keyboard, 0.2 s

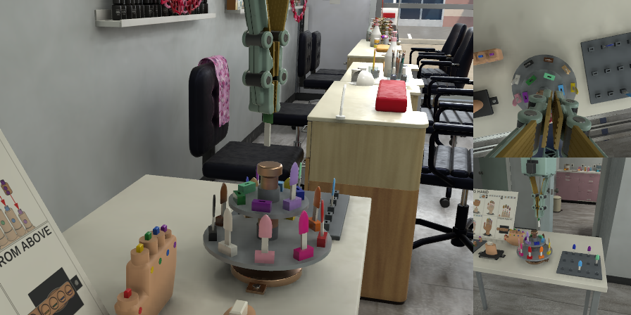R 39 124 724, 1 100 1, 57 -1 82, 2. Camera 1215, 0 28 96, 100 -2 0

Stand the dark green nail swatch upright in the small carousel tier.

> a18 f6 s16 e16 x2
